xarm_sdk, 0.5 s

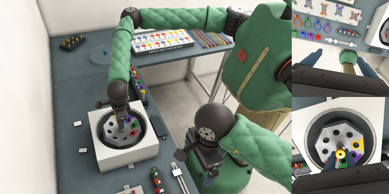R 765 10 143, 0 0 -100, 1 -100 0, 28. L 609 377 350, 0 0 -100, 0 -100 0, 110. Base. Camera 853 607 947, -23 -65 -73, -95 31 2
right.set_servo_cartesian([764.5, 9.9, 142.8, 180.0, 0.0, 0.4])
right.set_gripper_position(219)
left.set_servo_cartesian([608.7, 376.7, 350.4, 179.9, 0.1, 0.0])
left.set_gripper_position(850)
base.move(0.0, 0.0, 0.0)

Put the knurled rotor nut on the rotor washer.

right.set_servo_cartesian([764.6, 10.9, 133.2, 179.9, 0.0, 0.5])
right.set_gripper_position(4)
left.set_servo_cartesian([609.0, 377.0, 350.0, 180.0, 0.1, 0.0])
base.move(0.1, 0.0, 0.0)
